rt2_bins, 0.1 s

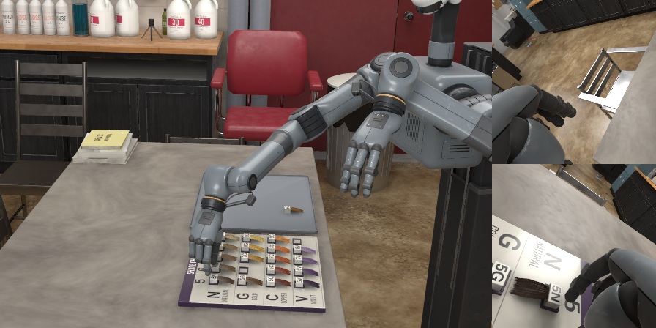R 676 100 805, 2 2 -100, 56 83 3, 24, tips 17 18 123, 26 73 125, 6 44 75, -13 40 66. L 430 442 1154, 0 0 -100, -71 -70 0, 96, tips 17 13 122, 29 -106 123, 6 -107 125, -18 -107 121. Base. Camera 944 1600 1633, -22 -91 -34, -97 22 2

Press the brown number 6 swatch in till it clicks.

0 128 128 134 128 128 128 199 128 128 128 128 128 128 128 128 128 128 128 128 128 128 128 128 128 128 0 128 128 128 128 128 128 128 128 128 128 128 128 128 128 128
